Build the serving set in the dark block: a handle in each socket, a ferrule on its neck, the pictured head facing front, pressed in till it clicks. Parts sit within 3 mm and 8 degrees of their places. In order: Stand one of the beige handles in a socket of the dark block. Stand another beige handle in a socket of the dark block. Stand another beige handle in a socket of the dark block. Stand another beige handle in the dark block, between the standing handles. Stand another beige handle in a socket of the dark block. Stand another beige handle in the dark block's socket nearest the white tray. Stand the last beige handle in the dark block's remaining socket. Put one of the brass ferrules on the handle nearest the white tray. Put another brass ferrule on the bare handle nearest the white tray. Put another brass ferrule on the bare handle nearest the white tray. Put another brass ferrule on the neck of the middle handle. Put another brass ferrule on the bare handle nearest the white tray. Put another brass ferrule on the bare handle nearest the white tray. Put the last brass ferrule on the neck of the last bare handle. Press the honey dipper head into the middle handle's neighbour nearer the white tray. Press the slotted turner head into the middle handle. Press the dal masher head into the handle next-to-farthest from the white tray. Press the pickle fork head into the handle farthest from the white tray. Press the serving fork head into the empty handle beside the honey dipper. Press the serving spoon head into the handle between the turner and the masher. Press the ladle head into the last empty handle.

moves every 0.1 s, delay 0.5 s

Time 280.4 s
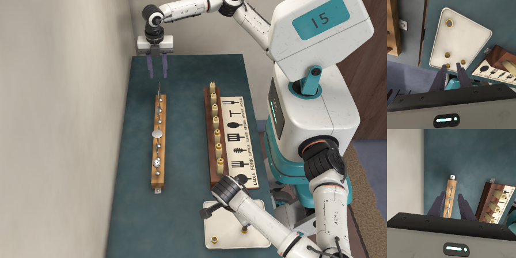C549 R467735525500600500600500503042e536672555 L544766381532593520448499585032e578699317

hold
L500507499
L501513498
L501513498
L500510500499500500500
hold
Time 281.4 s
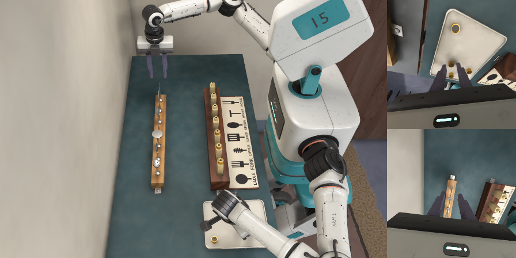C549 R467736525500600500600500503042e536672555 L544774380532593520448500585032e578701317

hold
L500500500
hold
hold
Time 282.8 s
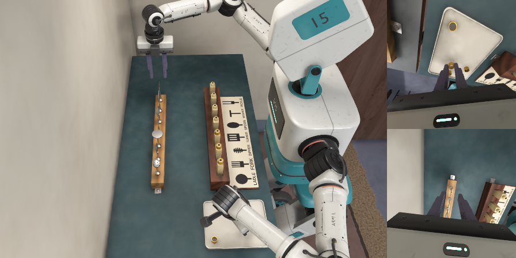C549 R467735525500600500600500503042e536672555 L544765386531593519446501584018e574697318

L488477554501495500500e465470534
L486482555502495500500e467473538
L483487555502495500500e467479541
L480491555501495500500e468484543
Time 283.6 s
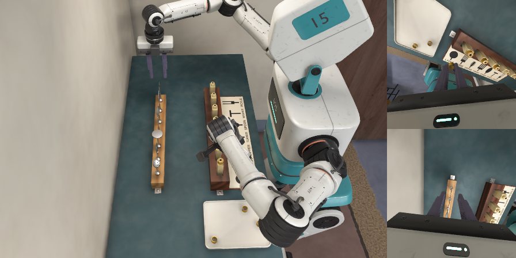C549 R467736525500600500600500503042e536672555 L538742427529593523437501578018e544673344

L478504550501496501500e483502545
L480505543501497501500e487504540
L484506532e491505529
L489507520501498501500e494505518
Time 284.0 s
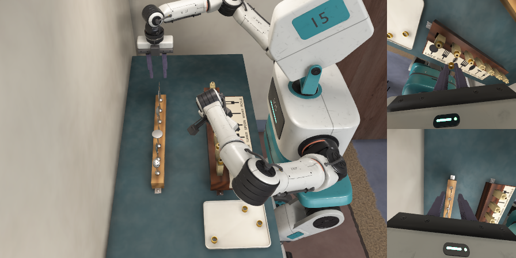C549 R467736525500600500600500503042e536672555 L530740451528593524432501573018e532669366

L494505509e498503507
Le500501501
hold
hold
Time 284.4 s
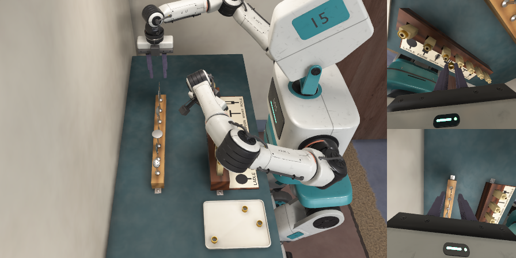C549 R467736525500600500600500503042e536672555 L522742473527593526428501570018e526670384

hold
hold
hold
L503501503
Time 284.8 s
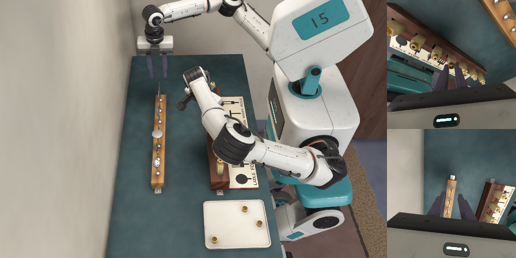C549 R467736525500600500600500503042e536672555 L520743475526593527427500569018e526671386

L505501507
L507501508
L506502508
L505503506
L503503504
L502504502
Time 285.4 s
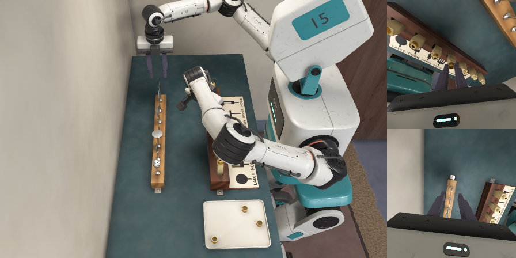C549 R467736525500600500600500503042e536672555 L522743477526593527427500569018e526671387

L501505500
L500506500
L499506500
L500506500
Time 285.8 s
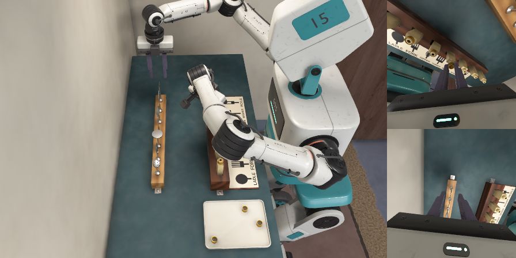C549 R467736525500600500600500503042e536672555 L524744479526593527427500569018e526671389

L500505499
L500503499
hold
hold
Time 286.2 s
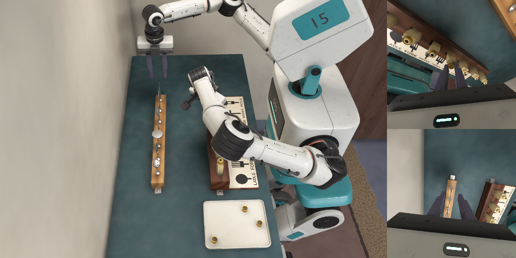C549 R467736525500600500600500503042e536672555 L524747479526593527427500569018e525672389

L500500500500500500514
hold
hold
hold
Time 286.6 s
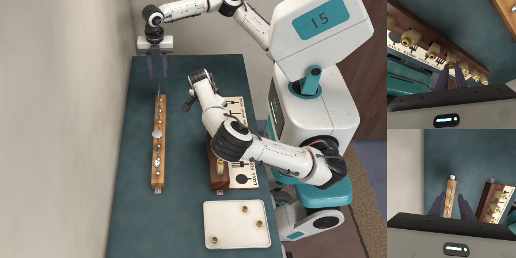C549 R467736525500600500600500503042e536672555 L524748479526593527427500569018e525672389

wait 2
L500498499
L501489493500499500500
L502480484500496500500
L504483467500492500500e514484465
L506490452500488499500e520486450
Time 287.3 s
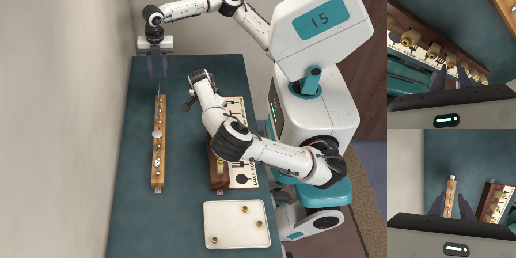C549 R467736525500600500600500503042e536672555 L524748479526593527427500569032e525672389

L507496444500485499500e526491442
L508498444500483500500
L508499444499482500500
L507500443499481499500
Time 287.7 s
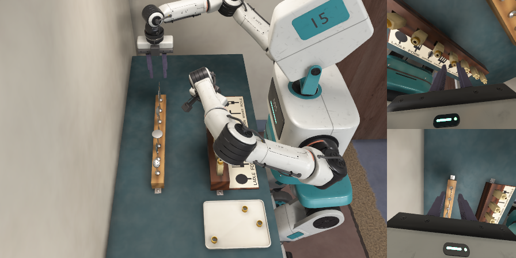C549 R467736525500600500600500503042e536672555 L525742471524593529423500564032e528668380

L506502443499479499500e546507447
L506503443499479500500e550512451
L505504443499479500500e551522454
L502507442499478499500
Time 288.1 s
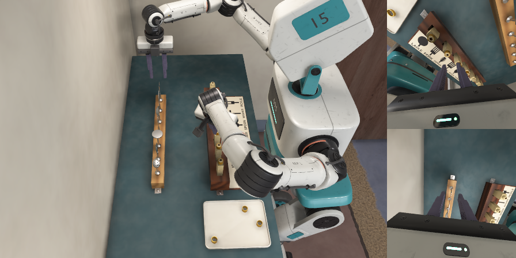C549 R467736525500600500600500503042e536672555 L527741447516593534410500543032e541666354

L499511442499478499500e546547463
L497514443499478500500
L493519444498479500500
L489524446498480499500
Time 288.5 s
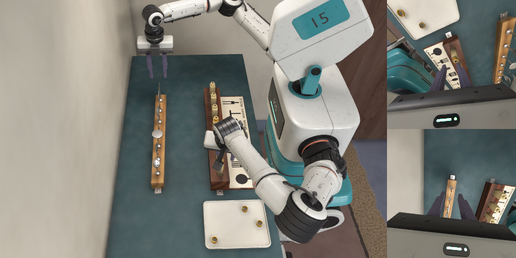C549 R467736525500600500600500503042e536672555 L529742423504592538401500513032e562673331

L484530449498480499500
L482534453499482500500
L483533458499485500500
L486531464498488500500
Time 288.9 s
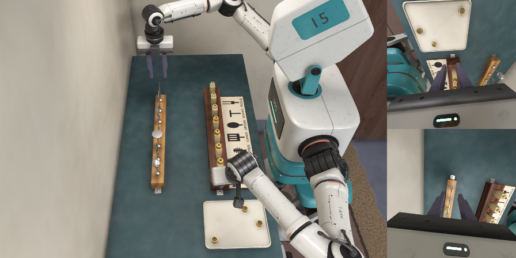C549 R467735525500600500600500503042e536672555 L527749396491592538403500477032e582695317

L490526476498491500500
L495519487
L498510494499498500500
hold
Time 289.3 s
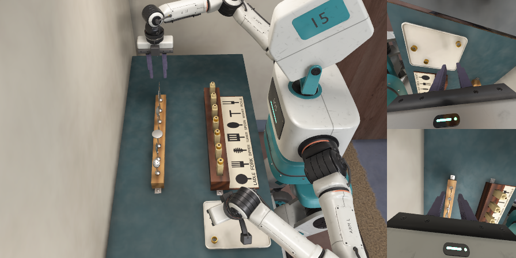C549 R467735525500600500600500503042e536672555 L520762377482592535411501454032e594710315

hold
hold
L499500500
hold
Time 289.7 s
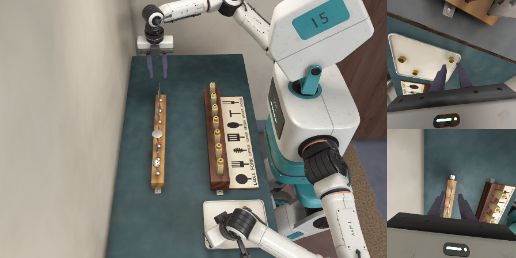C549 R467736525500600500600500503042e536672555 L518769372480593532414500448032e597713315

hold
hold
L501507499e500498500
L501513498e503496499
L501513498
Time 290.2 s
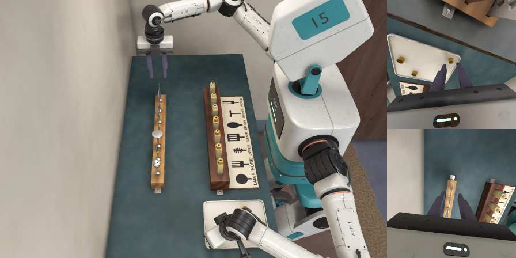C549 R467736525500600500600500503042e536672555 L517769372480593532415500448032e597713315

L500510499
hold
hold
L500500500
hold
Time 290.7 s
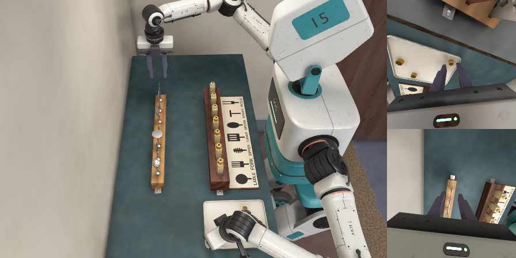C549 R467736525500600500600500503042e536672555 L518773372481593532415500448032e597712315

L500500500500499500481
hold
hold
hold
hold
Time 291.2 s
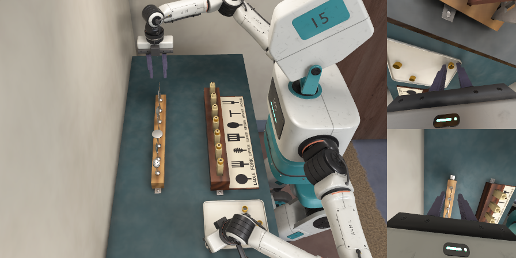C549 R467736525500600500600500503042e536672555 L518775372480593532415500448032e598712315

hold
L501498501
L502486508500501500493
L504473518500501500504
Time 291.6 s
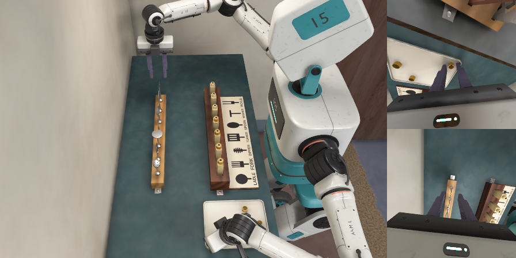C549 R467736525500600500600500503042e536672555 L518775372480593532415500447018e598712315

L508468533500502499500
L512468545500503499500
L514469551500504500500
L514470552501504500500
L513472553501504500500
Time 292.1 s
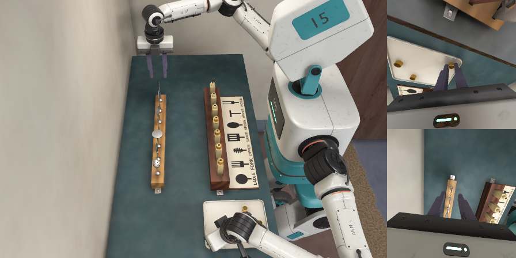C549 R467736525500600500600500503042e536672555 L518770374480593532415500448018e596711315

L511474555501504500500e456458515
L509477557501504500500e454452523
L506480559501504500500e452452532
L503484560502505500500e453456540
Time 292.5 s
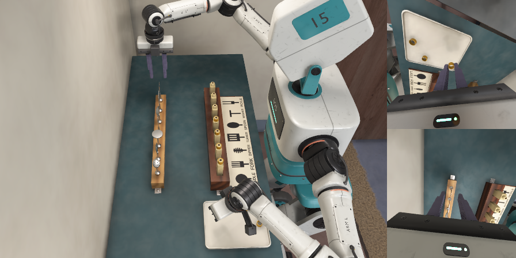C549 R467736525500600500600500503042e536672555 L524757393482593532413499452018e583701316

L500486561502505500500
L497489562502505500500
L495493563502504500500
L492496563502504500500e466479559
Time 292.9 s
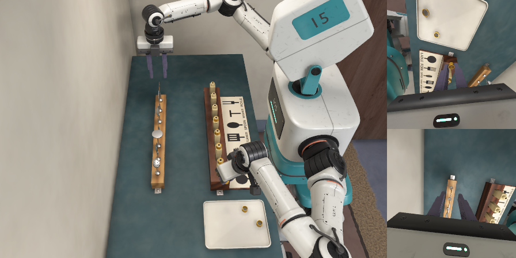C549 R467736525500600500600500503042e536672555 L529746417483593532410499456018e563681327

L491498562501504500500e471484560
L490499562501504500500e475491559
L489500562502503501500
L489502558502503501500
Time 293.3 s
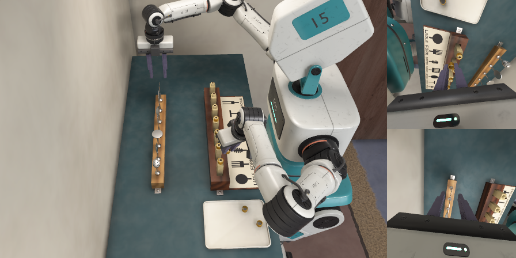C549 R467736525500600500600500503042e536672555 L530741443486593534407500463018e544666349

L490504551
L491505538501502501500
L493505524
L495503512
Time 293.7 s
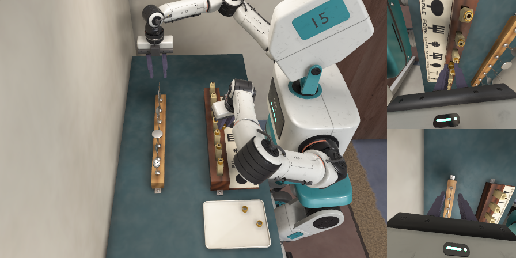C549 R467736525500600500600500503042e536672555 L528740470489593534405500468018e534661376

hold
L499500500501500500500
hold
hold
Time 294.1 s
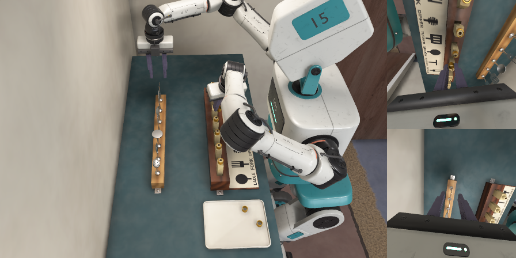C549 R467736525500600500600500503042e536672555 L525742489490593535404500472018e530663393

hold
hold
L498501504
L497501508
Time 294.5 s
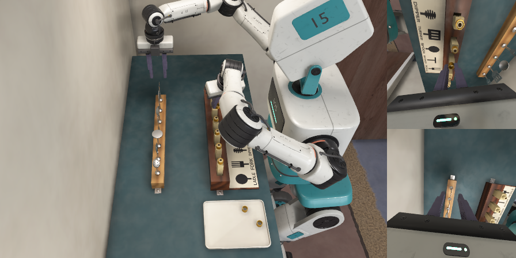C549 R467736525500600500600500503042e536672555 L524743491489593536404500472018e530664393

L497502509
L497501509
L497502507
L498503505
L499504502
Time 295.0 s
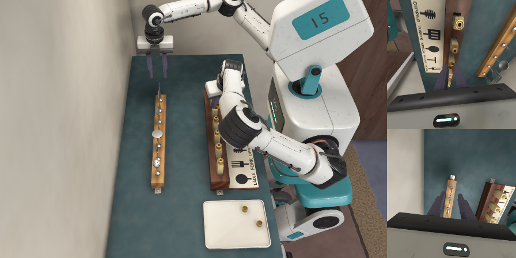C549 R467736525500600500600500503042e536672555 L524743492489593536404500472018e529664395

L500505500
L500506500
L500507500
L500506500
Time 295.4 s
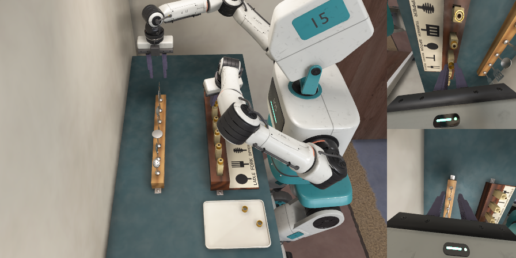C549 R467736525500600500600500503042e536672555 L523744495489593536404500472018e529665398

L500505500
hold
L500501500
hold
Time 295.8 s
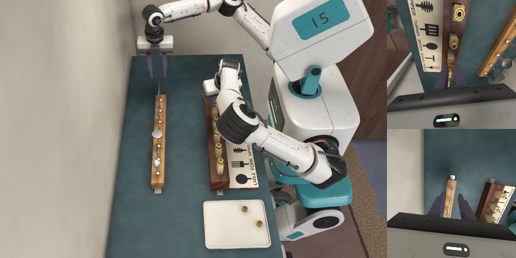C549 R467736525500600500600500503042e536672555 L523746496489593536404500472018e528666398

hold
L500500500499500500514
hold
L500500500500500500500
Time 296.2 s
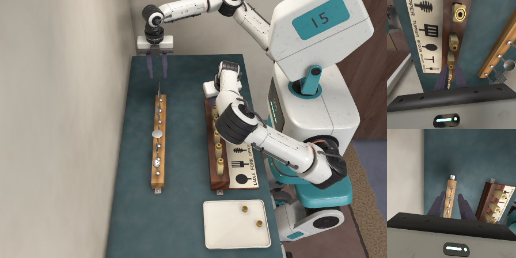C549 R467736525500600500600500503042e536672555 L523748496489593536404500472018e528667399

hold
L502494495
L504483489501502500500
L509479476502505501500e506490468
L516486458503507501500e508494450
